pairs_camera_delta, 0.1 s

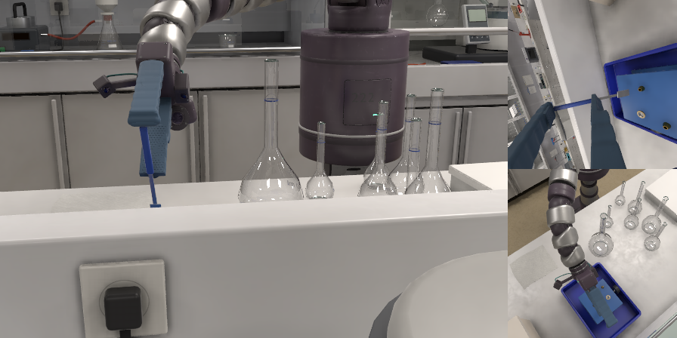R -141 -4 843, 4 79 -61, -1 61 79, 82. Camera 439, 0 -96 -29

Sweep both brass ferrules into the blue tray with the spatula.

position x=-5 y=+13 z=+6 rotation rx=-1.5 ry=+1.3 rz=+0.4 grip=-10
